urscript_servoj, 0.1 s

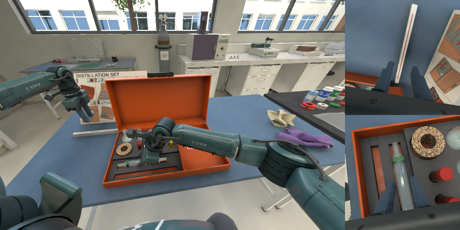R joints 75 -10 -90 81 -98 60 148, 332 249 41, -11 50 -86, 87 47 16, 30. L joints 114 83 -112 76 -83 90 -70, 406 579 121, 4 -8 -100, 89 46 0, 33. Torso joints 377. Base. Head 20 36. Camera 112 30 471, 76 28 -59, 34 -94 0
servoj([1.3127, -0.1726, -1.5762, 1.4147, -1.7055, 1.0428, 2.5896]) # right
rq_move(186) # right
servoj([1.9844, 1.4517, -1.9582, 1.3242, -1.4477, 1.5756, -1.2299]) # left
rq_move(178) # left
set_torso([0.377])
set_base([0.000, 0.000, 0.0000])
set_head([0.3474, 0.6283])

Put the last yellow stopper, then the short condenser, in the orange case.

servoj([1.3842, -0.1570, -1.5443, 1.4553, -1.6530, 1.0743, 2.6147]) # right
servoj([1.9743, 1.4525, -1.9632, 1.3283, -1.4497, 1.5612, -1.2238]) # left
set_base([0.000, 0.000, -0.0002])
set_head([0.3462, 0.6284])
